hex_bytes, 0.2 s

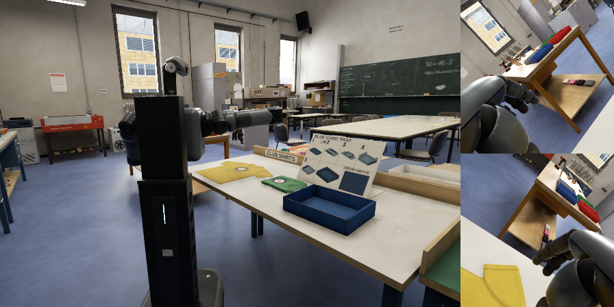R 48 292 1742, -8 99 11, -49 -13 86, 80, tips 15 -4 124, 28 94 126, 6 90 127, -16 84 123. L -298 291 1639, -9 93 36, 18 37 -91, 96, tips 17 13 122, 29 -106 123, 6 -107 125, -18 -107 121. Base. Camera 1292, -1 22 98, 100 2 0

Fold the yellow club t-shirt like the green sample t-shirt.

8008008008008008000008067EA7F780B83C7F78008597F47F78757F9800800800800800800000800800800800800800800800800800800800800800800
